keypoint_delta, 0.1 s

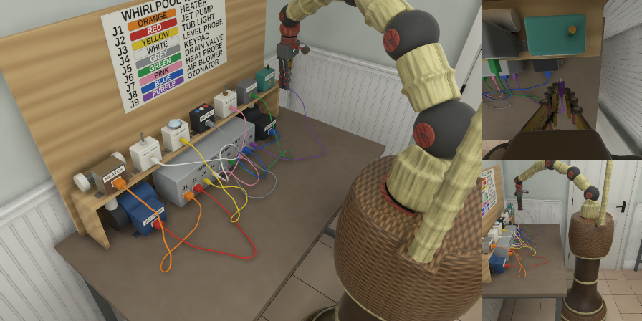R 186 686 1333, 1 100 -1, 62 0 78, 13. Base. Camera 1777, 0 64 77, 100 1 0

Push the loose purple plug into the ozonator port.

R480505513506501512491501493 B500500500
